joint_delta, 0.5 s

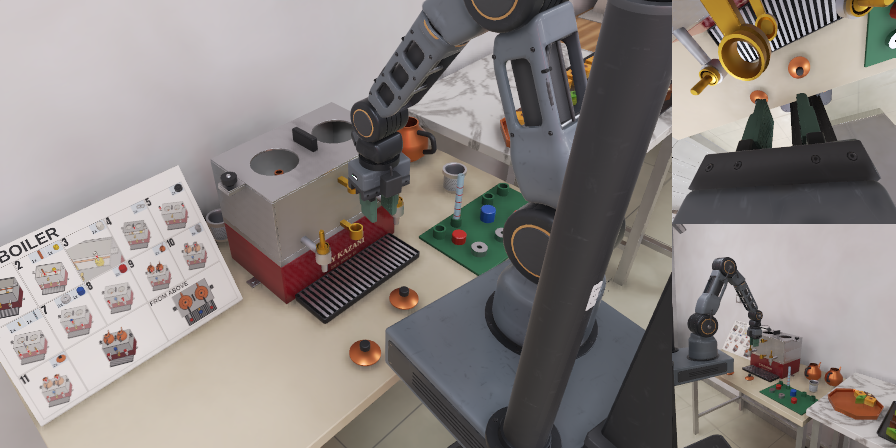R joints -7 16 129 0 35 11, 400 40 956, 0 0 -100, -7 -100 0, 31. Torso joints 544. Base. Camera -268 540 1604, 66 -40 -63, -55 -83 -5

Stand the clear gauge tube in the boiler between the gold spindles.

R734547475493483464500 B500500500
